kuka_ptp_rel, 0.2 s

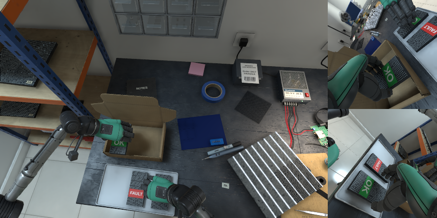R joints 27 55 -33 124 74 -66 -48, 404 -128 65, 20 -1 -98, 3 100 0, 75, tips 15 2 124, 21 92 125, 4 91 125, -12 92 122, -28 94 108. L joints 60 24 -43 80 73 -77 -59, 580 50 109, 20 -1 -98, 1 100 0, 58, tips 16 -12 125, 21 -84 125, 4 -84 125, -12 -80 121, -28 -79 109. Torso joints 219. Base. Camera 350 -191 862, 44 10 -89, 11 -99 -5

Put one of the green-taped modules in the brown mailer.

L: PTP_REL {A1 1.87, A2 -2.10, A3 -0.01, A4 -4.97, A5 0.11, A6 0.28, A7 -2.24}
L: GRIP(42.5)
